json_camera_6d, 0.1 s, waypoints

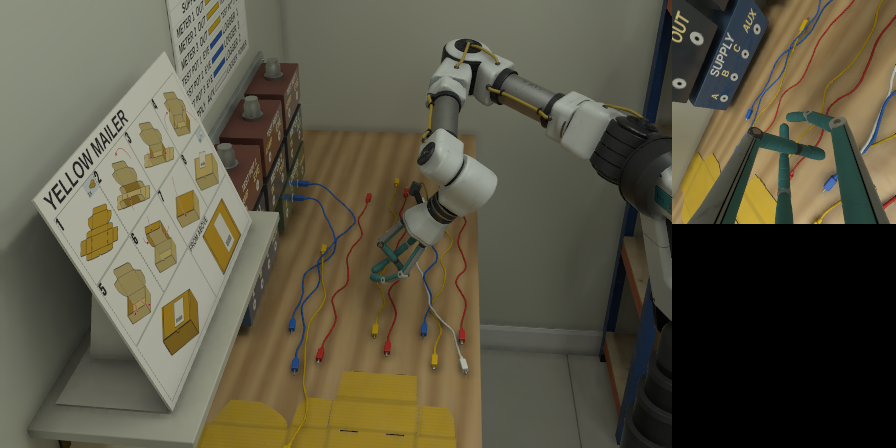R 74 93 1612, -56 57 60, 80 55 23, 37, tips 0 53 154, 10 5 199, -9 6 199. Base. Camera 1038, -3 -85 -53
{"arm": {"position": [0.074, 0.093, 1.612], "rotation": [0.199, -0.612, 0.765, 0.801, 0.551, 0.233], "gripper": 0.037, "thumb": [0.000, 0.053, 0.154], "index": [0.010, 0.005, 0.199], "middle": [-0.009, 0.006, 0.199]}, "base": [0.000, 0.000, 0.000]}

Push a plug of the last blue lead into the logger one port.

{"arm": {"position": [0.106, 0.049, 1.679], "rotation": [0.471, -0.553, 0.688, 0.737, 0.675, 0.039], "gripper": 0.036, "thumb": [0.000, 0.053, 0.155], "index": [0.009, 0.005, 0.199], "middle": [-0.009, 0.005, 0.200]}, "base": [0.000, 0.000, 0.000]}
